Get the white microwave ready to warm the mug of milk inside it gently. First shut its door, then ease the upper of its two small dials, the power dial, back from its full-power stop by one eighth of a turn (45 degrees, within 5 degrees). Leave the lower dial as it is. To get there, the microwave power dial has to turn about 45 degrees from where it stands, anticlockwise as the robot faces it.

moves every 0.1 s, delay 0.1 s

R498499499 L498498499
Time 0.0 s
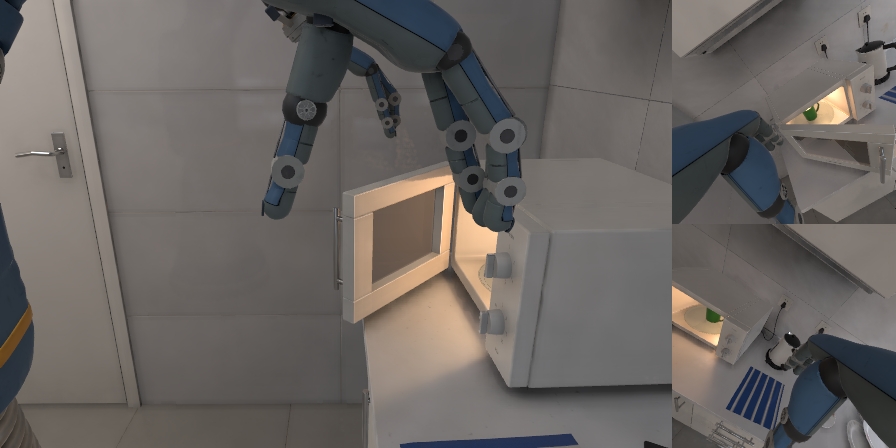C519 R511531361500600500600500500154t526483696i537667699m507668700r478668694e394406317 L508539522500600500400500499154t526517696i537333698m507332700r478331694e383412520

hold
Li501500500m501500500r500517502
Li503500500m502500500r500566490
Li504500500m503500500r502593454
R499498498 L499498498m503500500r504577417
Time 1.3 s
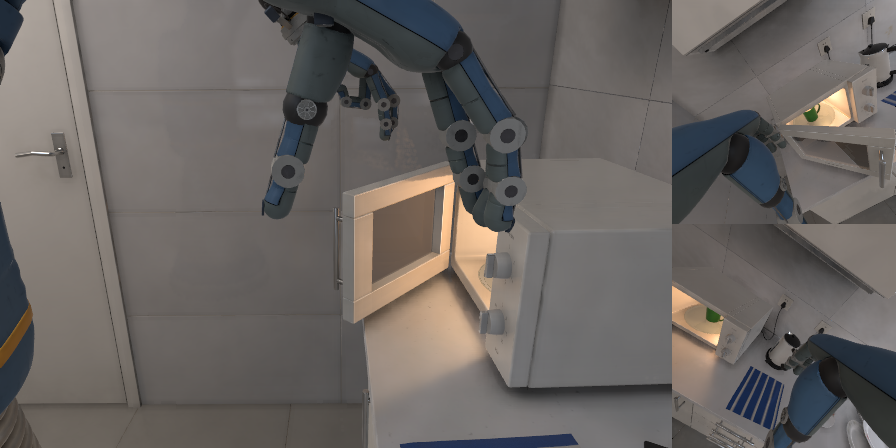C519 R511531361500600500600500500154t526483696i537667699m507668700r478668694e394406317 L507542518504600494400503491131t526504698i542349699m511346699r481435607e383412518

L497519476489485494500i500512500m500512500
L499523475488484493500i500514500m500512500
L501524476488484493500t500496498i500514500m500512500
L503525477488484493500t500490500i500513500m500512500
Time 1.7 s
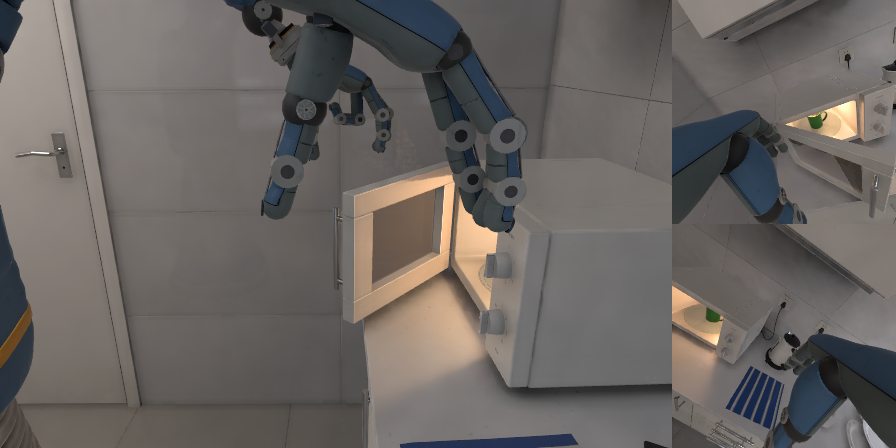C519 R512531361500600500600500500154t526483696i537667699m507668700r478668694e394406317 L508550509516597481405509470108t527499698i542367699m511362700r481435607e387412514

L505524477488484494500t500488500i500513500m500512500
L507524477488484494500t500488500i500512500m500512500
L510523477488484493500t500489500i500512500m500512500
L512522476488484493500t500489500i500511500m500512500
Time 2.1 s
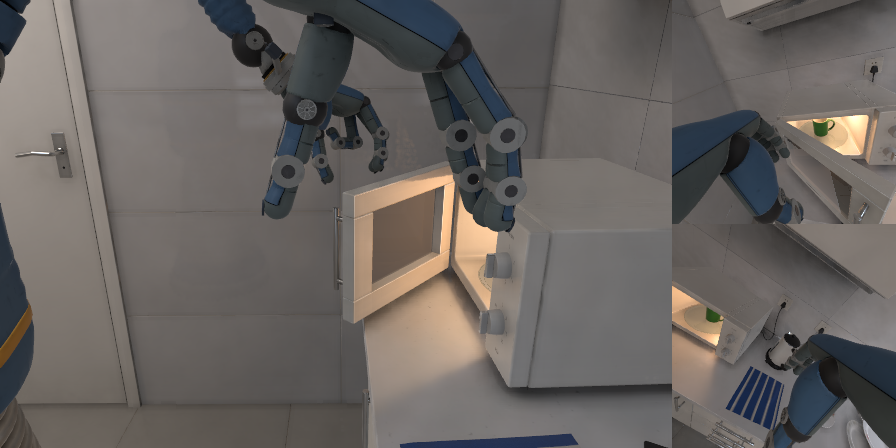C519 R512531361500600500600500500154t526483696i537667699m507668700r478668694e394406317 L512558502527592472413511452081t527485698i542382699m511376700r481435607e396416511

L513518476488484493500t500489500i500504500m500512500
L515512476489485494500t500489500i500504500m500505500
R498499499 L514507478490487494500t500489500m500505500
L513503480492489495500t500489500m500503500
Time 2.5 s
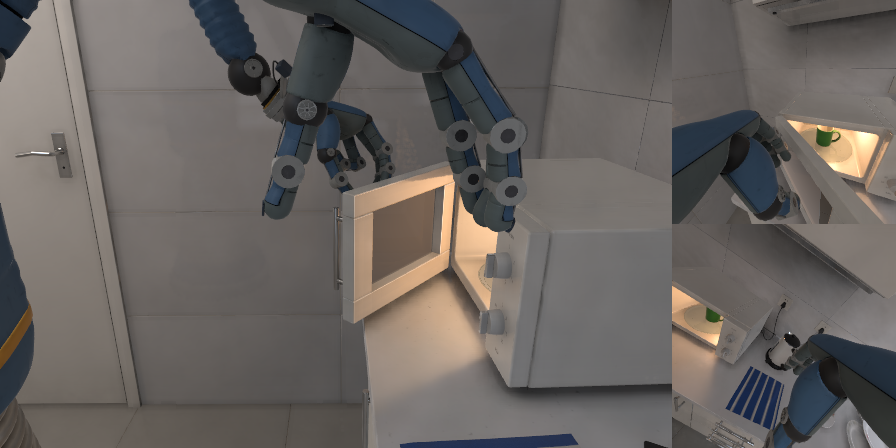C519 R512531361500600500600500500154t526483696i537667699m507668700r478668694e394406317 L518563493541585466425509434059t527471698i542388699m511386700r481435607e405421507

L511501481494490495500t500499500i500500501m500501500
L513499481495490495500t500494499i500504500m500504499r500500498
L516500478494489494500t501487498i500507499m500508498r500500495
L521501475493486492500t501480496i499510497m500510497
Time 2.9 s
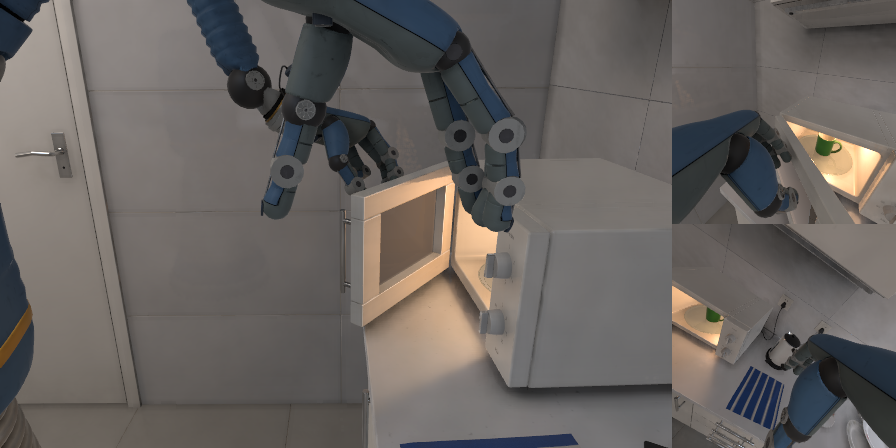C519 R511531361500600500600500500154t526483696i537667699m507668700r478668694e393406317 L525564485552578466438508422039t527458697i541394699m511394698r481435603e412424500

L526502474492484491500t501486497i499506498m500506498r500500495
L529502474491484490500t499506502i501493501m500494502r500500504
L531501476491484490500i501489503
L532501478492484489500i501488503
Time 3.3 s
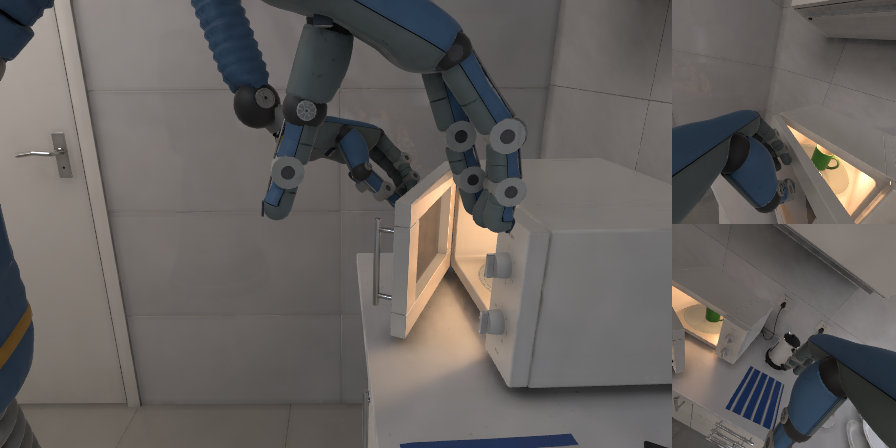C519 R512531361500600500600500500154t526483696i537667699m507668700r478668694e393406317 L537565477568567471457505410044t527459698i542389700m511390699r481435606e421431489

L531501481493484489500i500496501
L528501484494486490500i500500499
L523500489495488492500t500501500i500503499
L518499493496491493500
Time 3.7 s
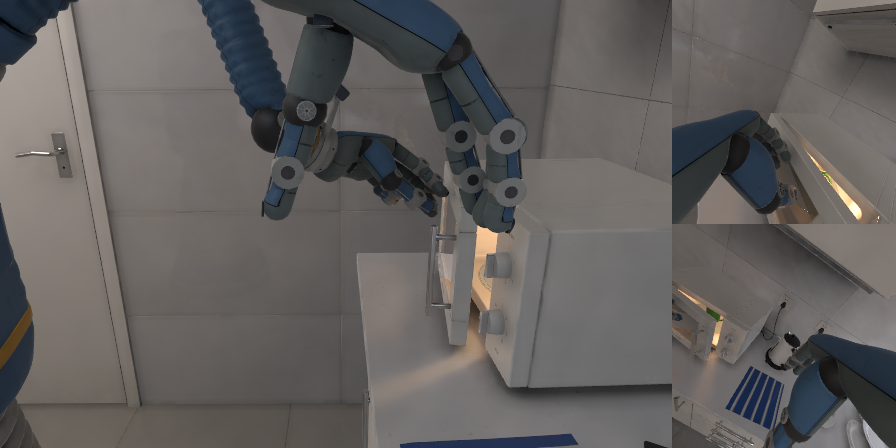C519 R512531361500600500600500500154t526483696i537667699m507668700r478668694e393406317 L547565472579558479472502404046t526461698i542388700m511390699r481435606e430441479

L514499495497494495500
L511499496498495495500
L509499497498496496500
L507499498499497497500
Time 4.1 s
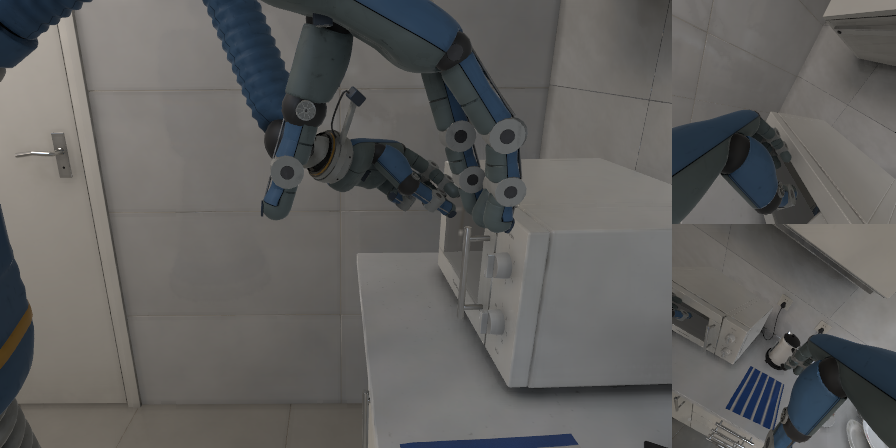C519 R511531361500600500600500500154t526483696i537667699m507668700r478668694e393406317 L552565471583552483480500402046t526461698i542389700m511390699r481435606e433445475

L504499499499498498500
hold
hold
hold
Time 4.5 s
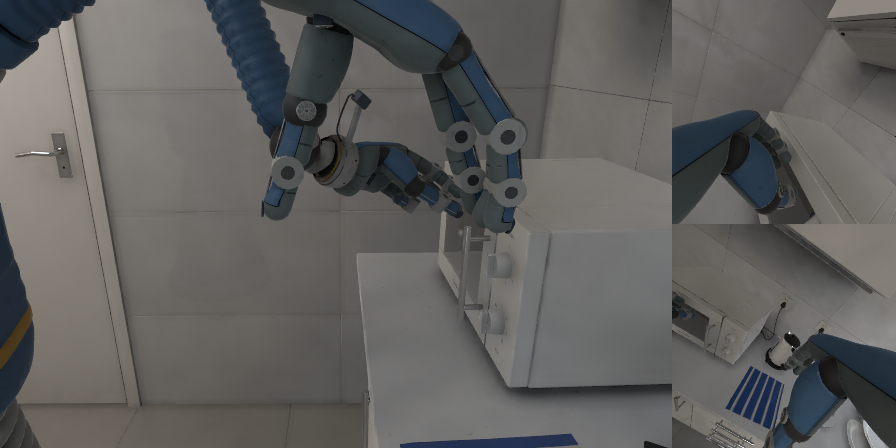C519 R511531361500600500600500500154t526483696i537667699m507668700r478668694e393406317 L554565471585551484482499402046t526461698i542389700m511390699r481435606e434447474

hold
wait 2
L498496500
hold
hold
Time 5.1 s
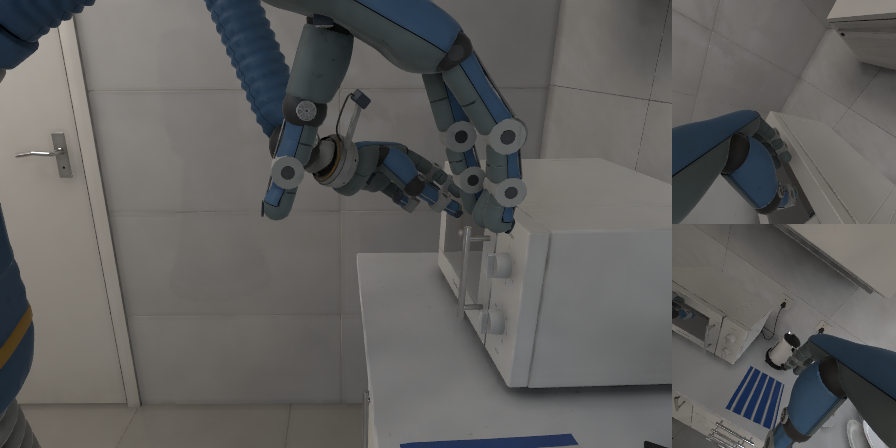C519 R512531361500600500600500500154t526483696i537667699m507668700r478668694e393406317 L553565471585551484482499402046t526461698i542389700m511390699r481435606e434446475

hold
hold
L490500493498498497500
L482503486495496494500
L475507473491494491500
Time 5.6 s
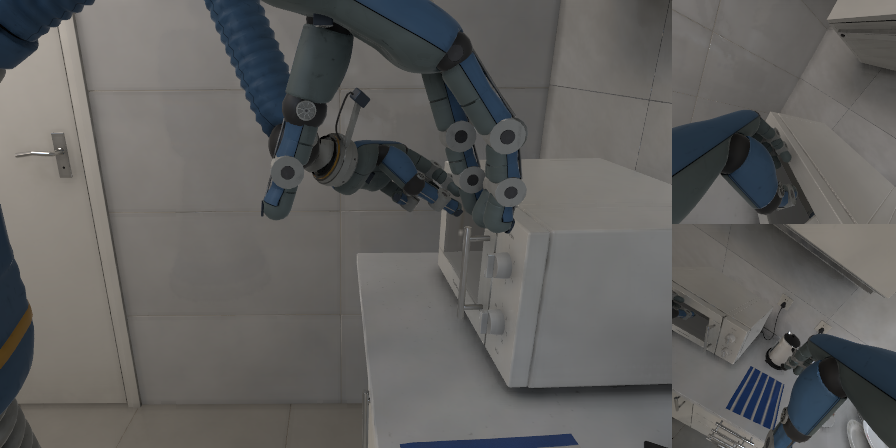C519 R512531361500600500600500500154t526483696i537667699m507668700r478668694e393406317 L552565470586549484483498401046t526461698i542389700m511390699r481435606e434447474

L476509464489493488500e513524477
L479512454488492487500
L484514450488491487500
L489515448487491486500
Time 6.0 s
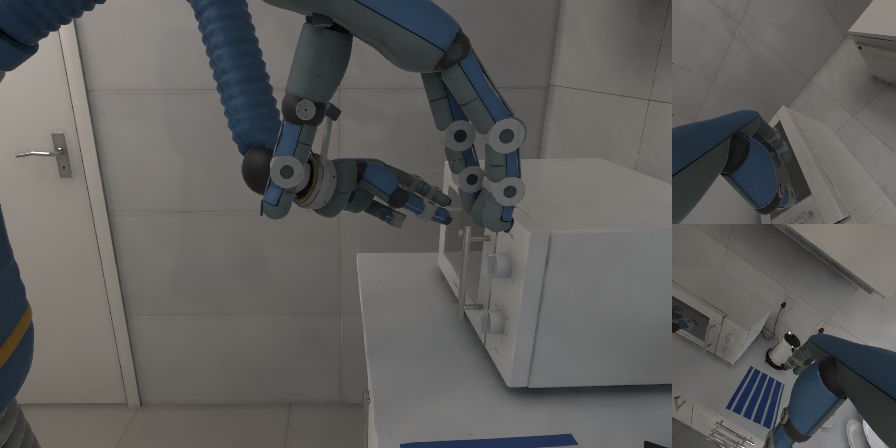C519 R511531361500600500600500500154t526483696i537667699m507668700r478668694e393406317 L544567457593535487491487401046t526461698i542389700m511390699r481435606e438455465

L493515448487491486500
L497515448487492486500
L501513448487492486500
L506513452487493486500
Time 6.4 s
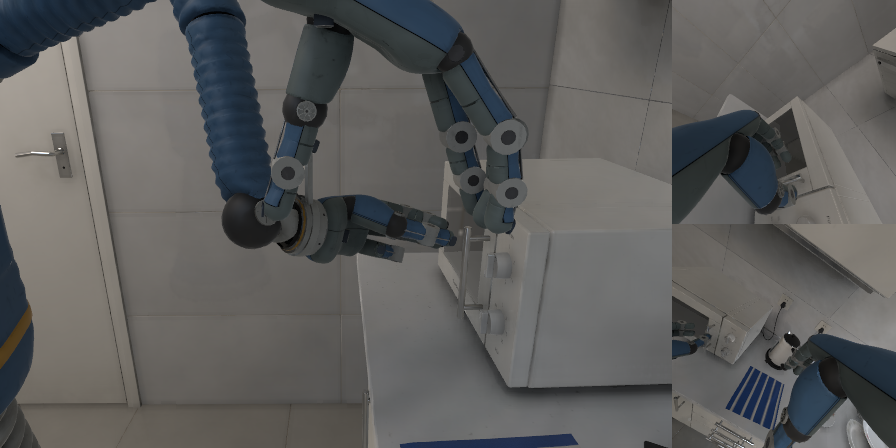C519 R512531361500600500600500500154t526483696i537667699m507668700r478668694e393406317 L543572439598517495500472404046t526461698i542389700m511390699r481435606e442470452

L510512456488493487500
L513509467491495490500e505546482
L512505477493497493500e505538495
L508501490496500496500e505526504
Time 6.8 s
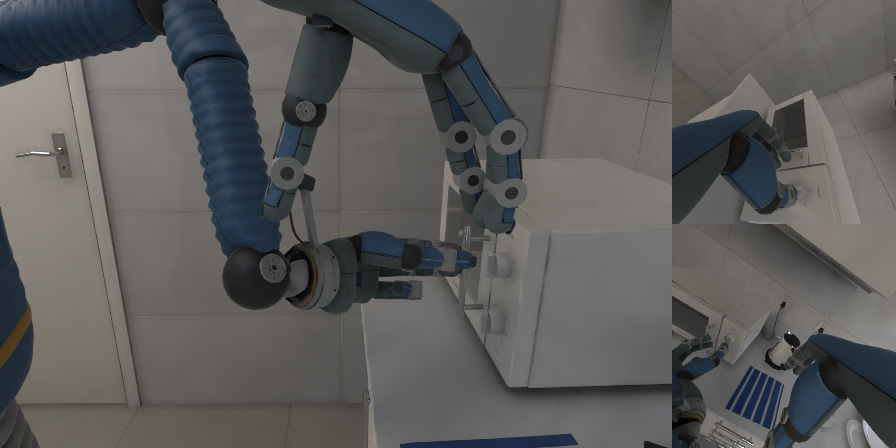C519 R512531360500600500600500500154t526483696i537667699m507668700r478668694e393406317 L547576423600502505505458409046t526461698i542389700m511390699r481435606e443486443

hold
hold
hold
hold
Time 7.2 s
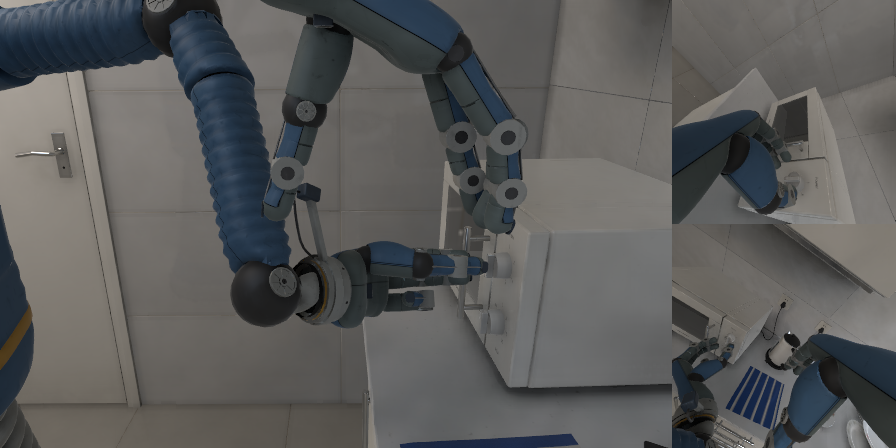C519 R511531361500600500600500500154t526483696i537667699m507668700r478668694e393406317 L548576422600500504503456410046t526461698i542389700m511390699r481435606e444488444

hold
hold
L499499502
L499499503
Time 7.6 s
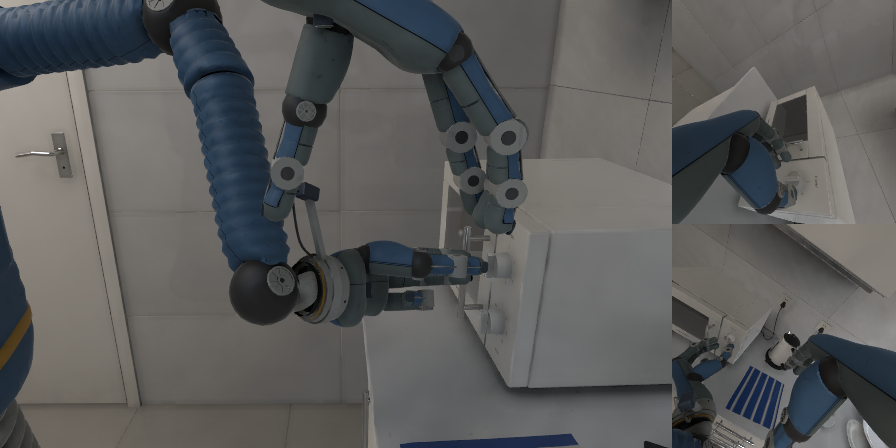C519 R511531360500600500600500500154t526483696i537667699m507668700r478668694e393406317 L548576422600500503503456410046t526461698i542389700m511390699r481435606e444488444

hold
hold
hold
L506498501
L514498501499499499500
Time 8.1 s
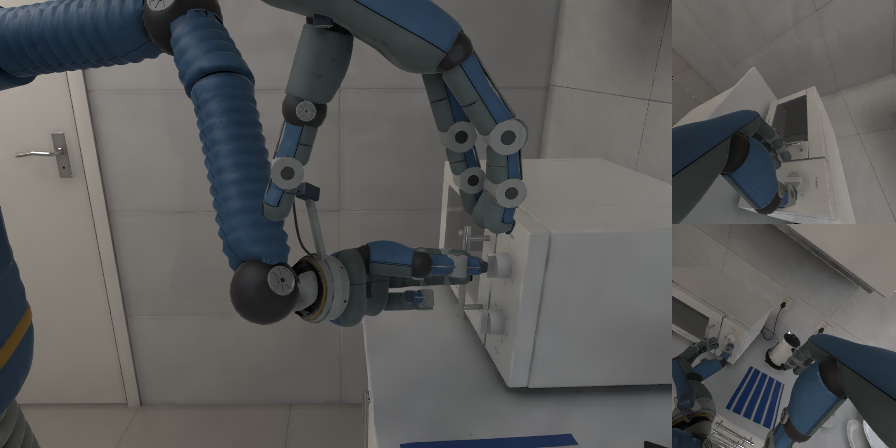C519 R511531361500600500600500500154t526483696i537667699m507668700r478668694e393406317 L548576422600500503503456410046t526461698i542389700m511390699r481435606e444488445

L517498502
L515498502
L512497502
L510497501
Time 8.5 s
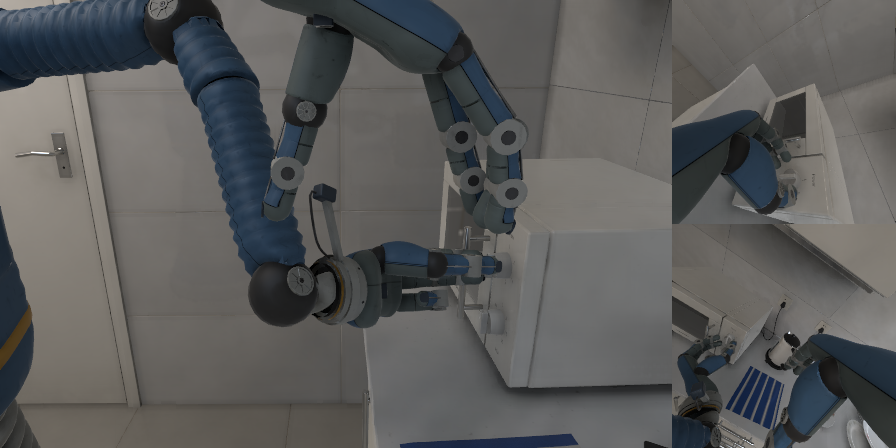C519 R512531361500600500600500500154t526483696i537667699m507668700r478668694e393406317 L555576422600499505504456410046t526461698i542389700m511390699r481435606e444491444

L508498501
L506499501
hold
hold
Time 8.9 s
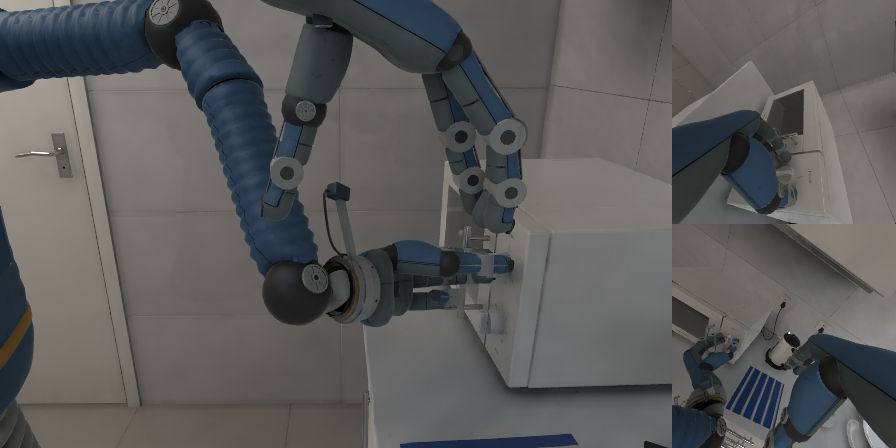C519 R511531361500600500600500500154t526483696i537667699m507668700r478668694e393406317 L558576422600499504504456410046t526461698i542389700m511390699r481435606e445492444

L499498501
Lt500492500i500508500m500508500
Lt500488500i500511500m500512500
Lt500488500i500512500m500512500
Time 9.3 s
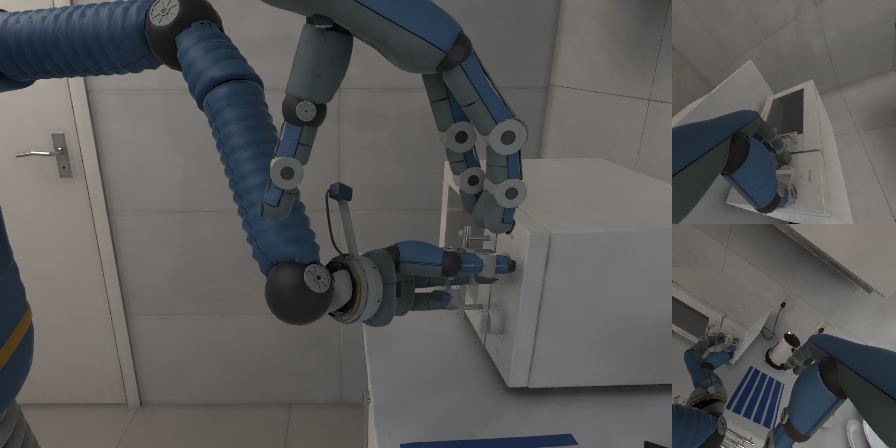C519 R511531361500600500600500500154t526483696i537667699m507668700r478668694e393406317 L558576422600499504503456410030t526454698i542398700m511398700r481435606e445492444

Lt500501500i500499500m500499500
Lt500498498i500498499m500499498r500500498
Lt501494498i499500499m500500498r500500495
Lt501493498i499502499m500502499
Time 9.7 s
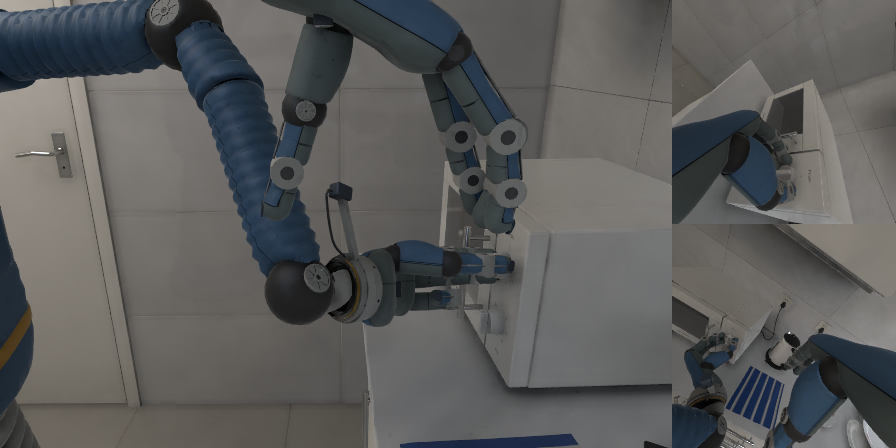C519 R511531361500600500600500500154t526483696i537667699m507668700r478668694e393406317 L559576422600499504503456410031t526454698i542397699m511398699r481435604e445492444

Lt501493498i499503499m500503499r500500495
Li500503499m500504499r500500495
Lt500493499
Li500503500r500499496
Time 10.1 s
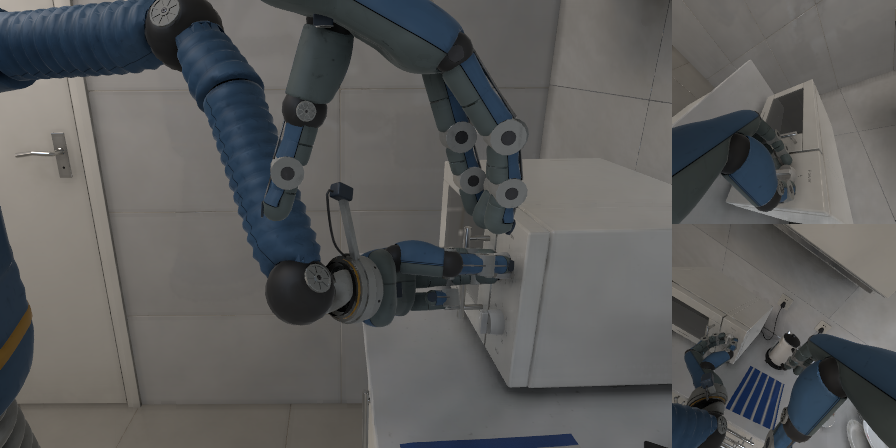C519 R511531361500600500600500500154t526483696i537667699m507668700r478668694e393406317 L559576422600499504503456410029t527453698i542398699m511399699r481435597e445492444

Lm500502500r500499496
L498498502498500500500r500499496
L498498502494500500500r500499496
L499498502489500500500m500503499r500499497
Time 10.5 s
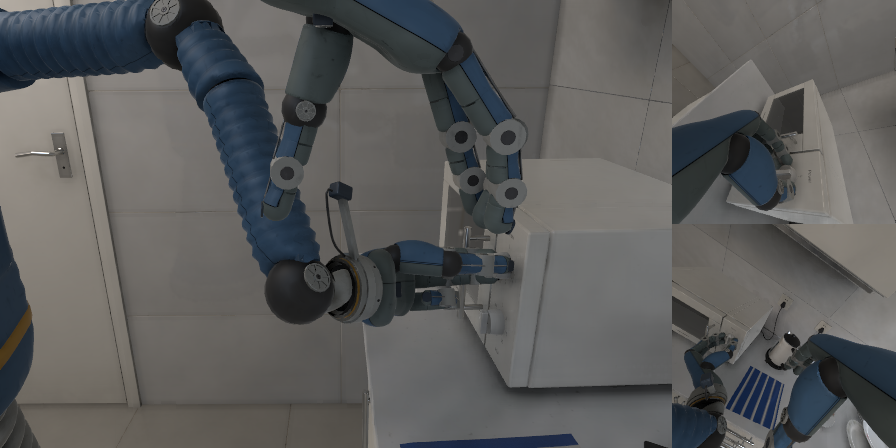C519 R511531361500600500600500500154t526483696i537667699m507668700r478668694e393406317 L558576422600500504503452412029t526453698i542398699m511398699r481433592e445492445

L499498502485500499500t501491498i500504499m500504499r500498498
L499498502482500499500
L499498502479500499500
L498498502478501499500
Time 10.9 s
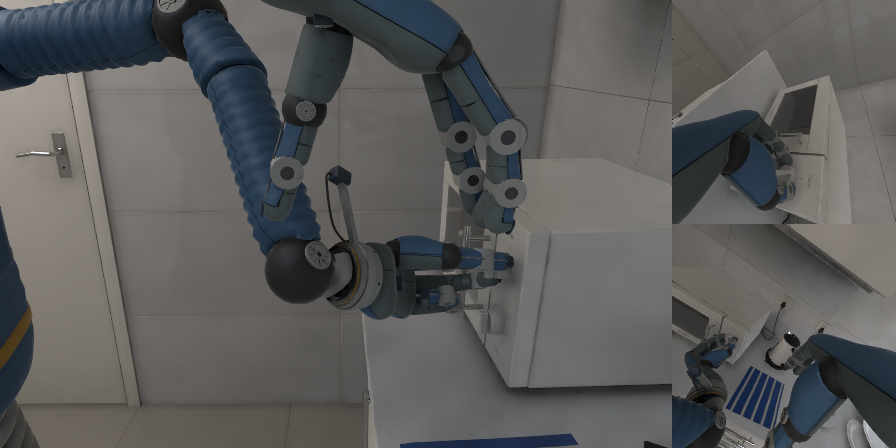C519 R511531361500600500600500500154t526483696i537667699m507668700r478668694e393406317 L558576422600499505503435424029t526453698i542399699m511399699r481432591e446488452

L498498502478501499500
L499498502478501499500
L499498502478500499500
L499498502478501499500
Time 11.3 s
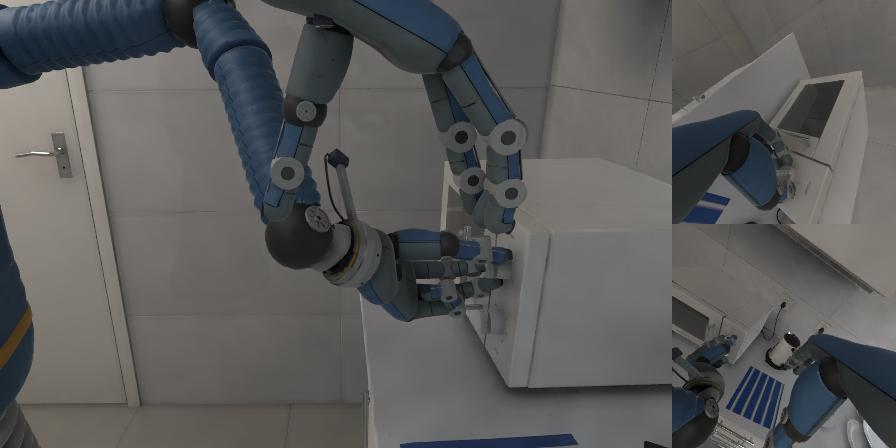C519 R511531361500600500600500500154t526483696i537667699m507668700r478668694e393406317 L558576422600500505502417445029t526453698i542399699m511399699r481432591e446484463

L499498502479501499500
L499498502482501499500
L498498502487501499500
L499498501492501500500
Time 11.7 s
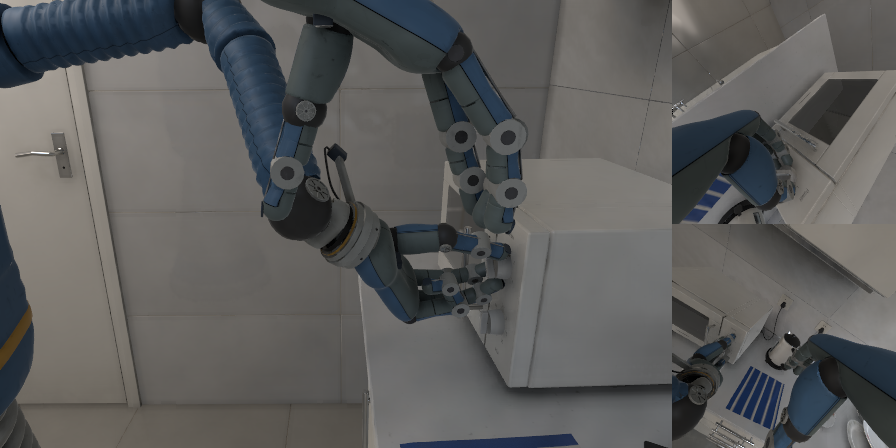C519 R511531361500600500600500500154t526483696i537667699m507668700r478668694e393406317 L558576423600500505501406467029t526453698i542399699m511399699r481432591e446482473

hold
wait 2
Lt501496499i500501500m500502499
Lt500501500i500501500m500501500
L498498501t500502500i500498500m500498500
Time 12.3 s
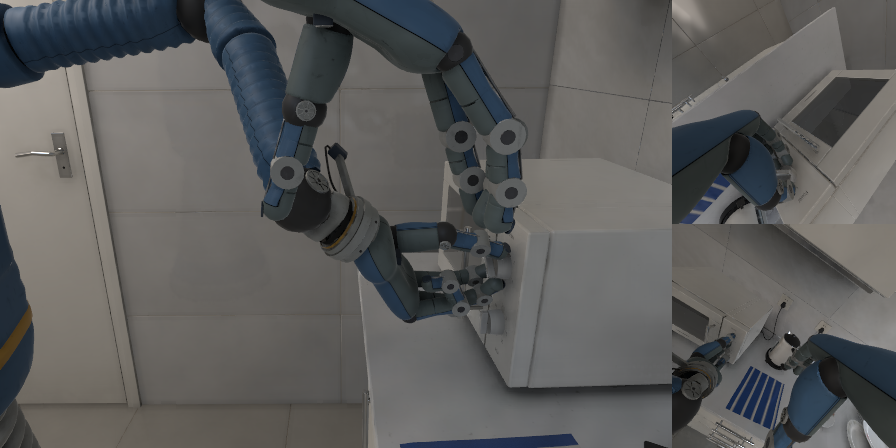C519 R511531361500600500600500500154t526483696i537667699m507668700r478668694e393406317 L558576423600500504502405468031t526455698i542399699m511398700r481432591e446482475

Lt500502500i500497500m500497500
Lt500503500i500496500m500496500
L499498501t500506500i500493500m500492500r500501504
Li500494500r500502508
Lr500502508
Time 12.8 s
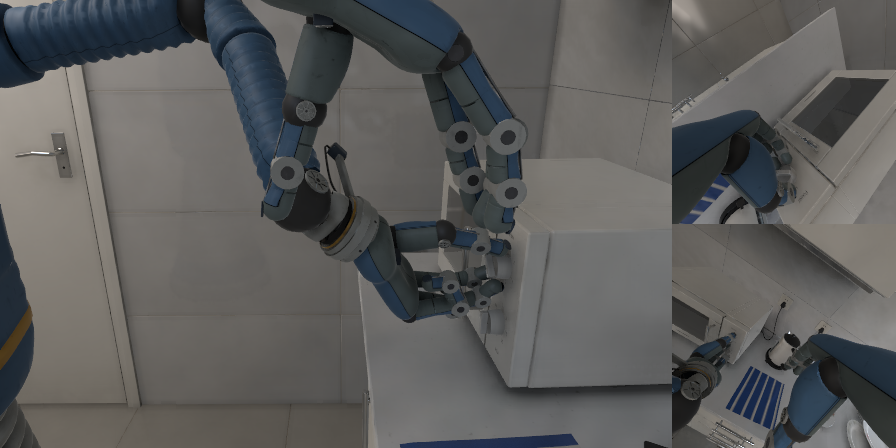C519 R511531361500600500600500500154t526483696i537667699m507668700r478668694e393406317 L558576423600500504501405468045t526461698i542391699m511390700r481433597e446481475

Li499498500r500501509
Lt501500500r500502508
hold
hold
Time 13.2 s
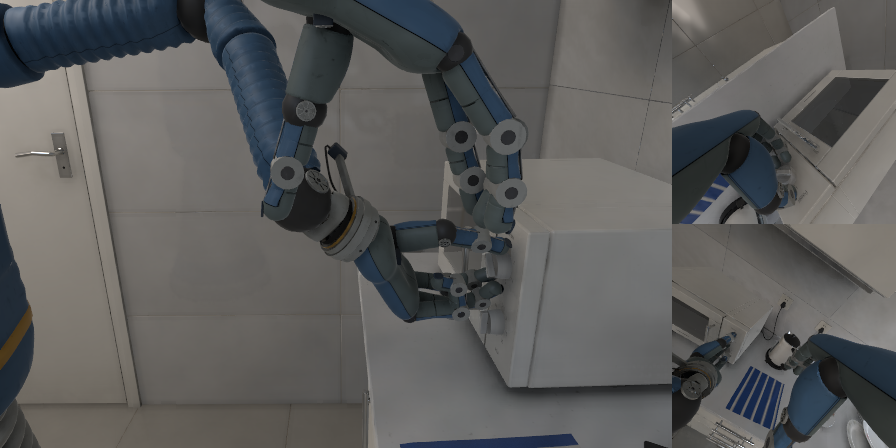C519 R511531361500600500600500500154t526483696i537667699m507668700r478668694e393406317 L558576423600500504501405468046t526461698i541390699m511389700r482436605e446482475

Lr500500501
hold
hold
L498498500
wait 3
L493499501
L486498500
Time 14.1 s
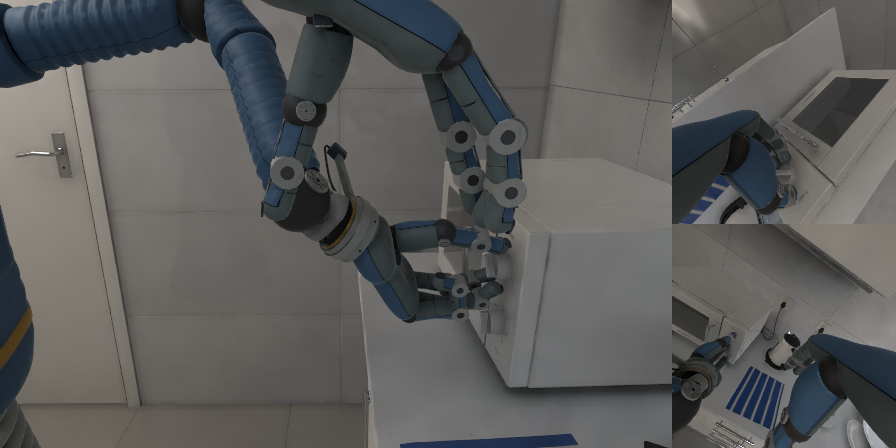C519 R511531361500600500600500500154t526483696i537667699m507668700r478668694e393406317 L558576422600500504501405468046t526461698i541390699m511389700r482436606e446481475

L475498500
L467496499
L459495499
L455493498t500504500i500495500m500496500
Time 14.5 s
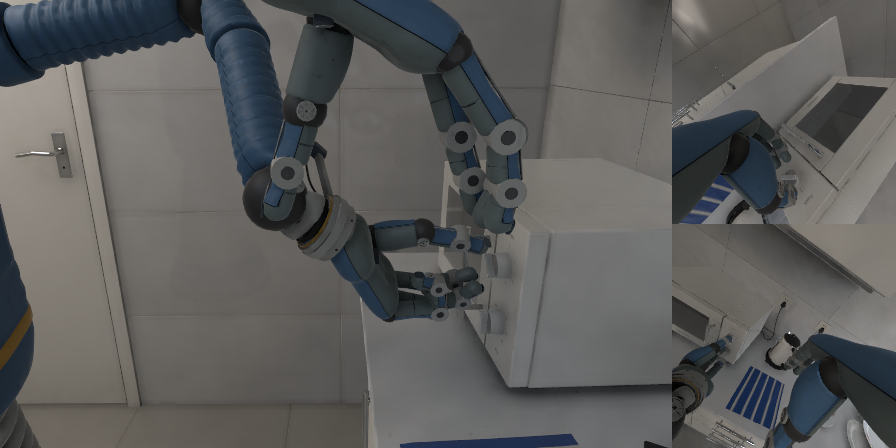C519 R511531361500600500600500500154t526483696i537667699m507668700r478668694e393406317 L547575422600500503501405468046t526461698i541390699m511389700r482436606e445478478

L454490499t500513500i500487500m500487500e497487500
L457487499t500516500i500484500m500484500
L465487499
L474488499
